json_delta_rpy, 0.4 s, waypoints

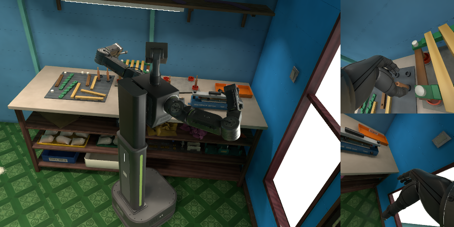R 451 -300 276, 0 0 -100, 100 0 0, 81, tips 13 -10 103, 18 89 104, 3 90 105, -11 90 102, -24 88 86. L 210 777 189, 0 0 -100, -12 -99 0, 47, tips 13 -10 105, 18 -69 105, 3 -69 105, -11 -69 102, -23 -71 92. Base. Camera -743 -1029 1184, 54 60 -59, 78 -62 8

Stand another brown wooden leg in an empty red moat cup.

{"right": {"position": {"x": -0.1, "y": -0.3, "z": 0.0}}, "left": {"position": {"x": -53.1, "y": 47.4, "z": -21.5}, "rotation": {"roll": 0.3, "pitch": 0.4, "yaw": 5.5}, "thumb": {"thumb_x": -0.7, "thumb_y": 0.1, "thumb_z": 0.0}, "index": {"index_x": 0.0, "index_y": -0.1, "index_z": 0.0}, "ring": {"ring_x": 0.1, "ring_y": 0.1, "ring_z": -0.2}, "little": {"little_x": -0.3, "little_y": 0.4, "little_z": 0.4}}, "base": {"forward": -0.2, "left": 0.2, "turn_left": 0.0}}
